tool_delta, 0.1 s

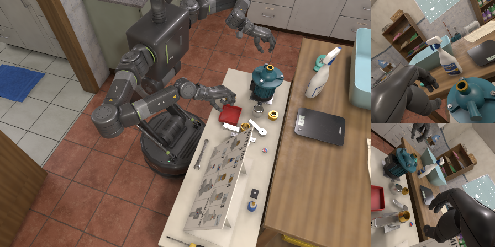R 129 912 718, 43 88 -18, 83 -31 47, 35, tips 15 22 124, 23 72 126, 6 72 125, -10 40 66, -21 39 59. L 359 917 1065, 35 93 -14, -92 36 14, 21, tips 15 -29 124, 24 -65 125, 6 -65 125, -10 -40 66, -21 -39 60. Base. Camera 1976, -3 82 57, 100 4 0

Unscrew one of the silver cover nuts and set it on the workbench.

R500500500500500500501t500499500m500500500r499500500l500499500 L523504510494501557499t500500500i500500500m500500500r500500500l500500500
